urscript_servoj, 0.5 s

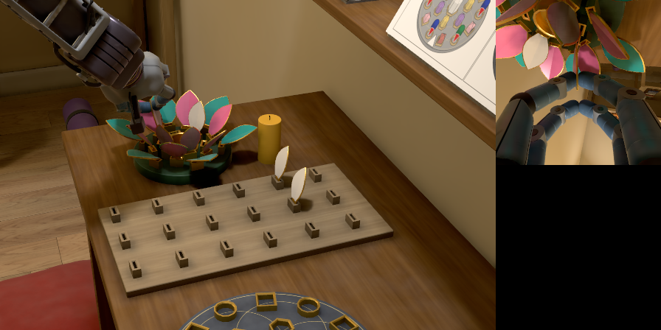R joints 62 17 122 96 25 132, 698 -478 117, 67 -36 -64, 27 93 -24, 0, tips 18 -7 146, 18 6 146, -18 6 146, -18 -6 146. Torso joints 198. Base. Camera -420 -248 678, 80 -29 -52, -34 -94 0
servoj([1.0766, 0.2922, 2.1214, 1.6780, 0.4401, 2.3033])
rq_move(255)
set_thumb([0.018, -0.007, 0.146])
set_index([0.018, 0.006, 0.146])
set_middle([-0.018, 0.006, 0.146])
set_ring([-0.018, -0.006, 0.146])
set_torso([0.198])
set_base([0.000, 0.000, 0.0000])

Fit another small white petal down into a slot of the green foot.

servoj([1.0565, 0.3024, 2.1330, 1.7443, 0.4012, 2.2308])
set_thumb([0.018, -0.002, 0.143])
set_index([0.018, -0.003, 0.142])
set_middle([-0.018, -0.001, 0.143])
set_ring([-0.018, 0.001, 0.143])
